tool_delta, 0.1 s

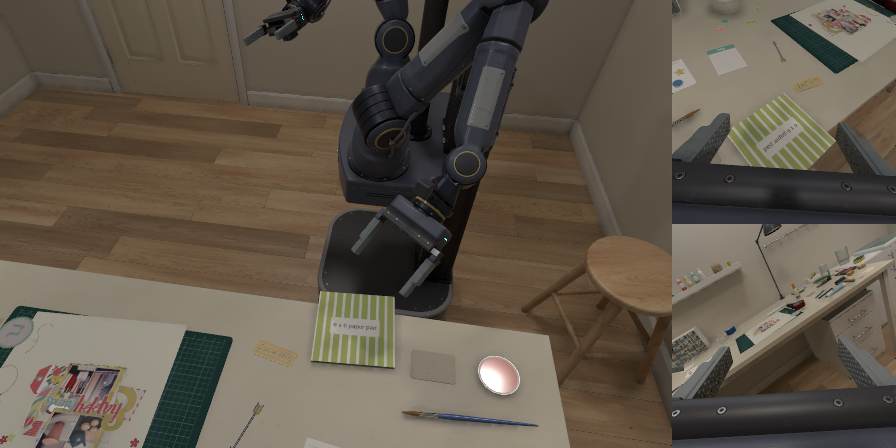R -188 505 1146, -52 7 -85, -78 36 51, 110. L 83 614 474, -62 58 -53, -65 0 76, 110. Camera 761, 0 73 69, 100 0 0

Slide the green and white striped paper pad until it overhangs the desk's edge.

done
